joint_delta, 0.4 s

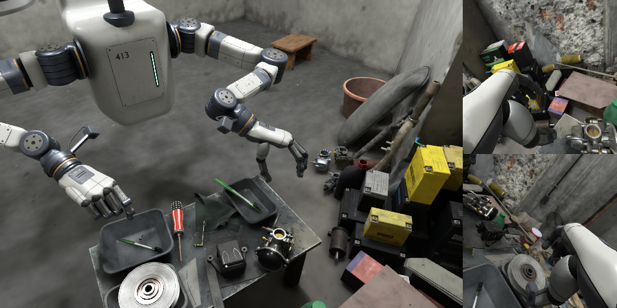R joints 91 88 -113 134 19 -25 64, 421 -194 401, 38 18 -91, 82 38 42, 39, tips 15 10 115, 15 84 116, 7 43 74, -9 40 66, -22 39 59. L joints 75 36 -83 108 22 -104 120, 539 166 421, 42 2 -91, -56 -78 -28, 60, tips 15 -9 124, 21 -84 125, 4 -84 125, -13 -85 122, -27 -86 109. Torso joints 14. Camera 901 -217 916, -64 42 -64, 56 83 -2

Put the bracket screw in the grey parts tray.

done
